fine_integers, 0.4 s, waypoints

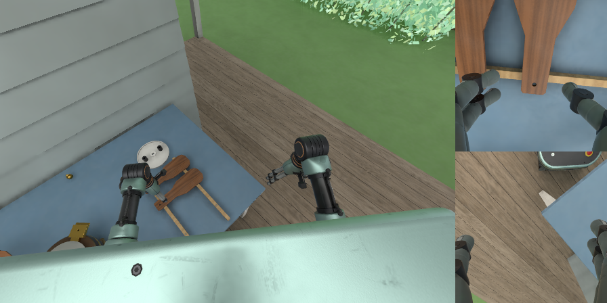R 361 -276 244, -1 0 -100, 0 100 0, 126, tips 0 -75 146, 12 74 147, -12 74 147. L 398 277 109, -1 1 -100, -76 -65 0, 70, tips 0 44 145, 12 -43 146, -12 -43 146. Base. Camera 124 -14 917, 50 -5 -87, -10 -99 0
36130,-27605,24369,3,-31360,-57,12610,0,-7492,14557,1151,7366,14673,-1152,7366,14673,39810,27688,10856,-28521,13119,123,6981,0,4412,14507,1151,-4280,14638,-1151,-4279,14613,0,0,0

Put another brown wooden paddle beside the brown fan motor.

35705,-27110,24666,1,-31404,-8,12610,0,-7487,14559,1152,7360,14675,-1151,7360,14675,39404,28164,10869,-28532,13128,50,6980,0,4434,14507,1151,-4312,14640,-1151,-4309,14614,804,-2566,-396
